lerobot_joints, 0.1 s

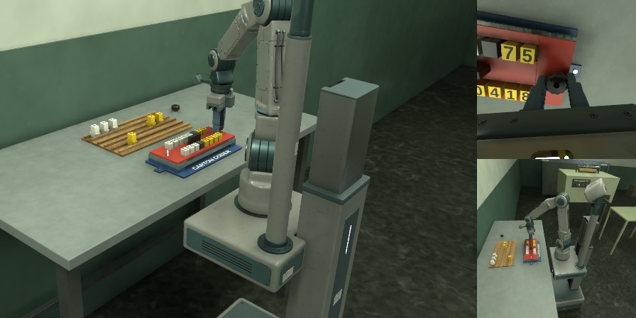R joints 60 4 32 131 -3 47 139, 355 -164 61, 0 0 -100, 25 -97 0, 29. Torso joints 431. Base. Camera -621 1141 723, 51 -75 -43, -81 -59 7
{"j1.pos": 60.3, "j2.pos": 3.7, "j3.pos": 32.3, "j4.pos": 130.5, "j5.pos": -2.8, "j6.pos": 46.5, "j7.pos": 139.3, "grip.pos": 27, "t1.pos": 431.0, "forward.pos": 0.0, "left.pos": 0.0, "turn_left.pos": 0.0}

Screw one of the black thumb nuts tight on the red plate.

{"j1.pos": 58.5, "j2.pos": 3.6, "j3.pos": 30.6, "j4.pos": 130.7, "j5.pos": -2.6, "j6.pos": 46.3, "j7.pos": 157.1, "grip.pos": 21, "t1.pos": 430.9, "forward.pos": 0.0, "left.pos": 0.0, "turn_left.pos": 0.0}
